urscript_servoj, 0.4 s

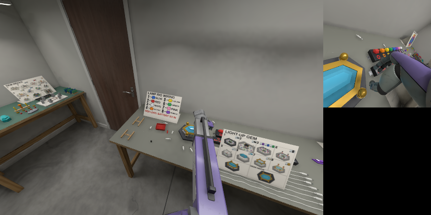R joints 25 89 130 -34 -74 68, 619 -371 996, 0 0 -100, 2 -100 0, 34, tips 15 23 122, 24 72 123, 6 73 123, -9 32 79, -18 32 70. Torso joints 706. Base. Camera 42 151 1703, 80 -17 -57, -21 -98 0
servoj([0.4417, 1.5576, 0.130, -0.5924, -1.2909, 1.1952])
rq_move(161)
set_thumb([0.015, 0.023, 0.122])
set_index([0.024, 0.072, 0.123])
set_middle([0.006, 0.073, 0.123])
set_ring([-0.009, 0.032, 0.079])
set_little([-0.018, 0.032, 0.070])
set_torso([0.706])
set_base([0.000, 0.000, 0.0000])

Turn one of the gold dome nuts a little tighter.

servoj([0.4555, 1.5479, 0.089, -0.4872, -1.0996, 0.8957])
rq_move(159)
set_index([0.023, 0.072, 0.123])
set_ring([-0.009, 0.032, 0.078])
set_little([-0.018, 0.032, 0.071])
set_base([0.000, 0.000, -0.0003])
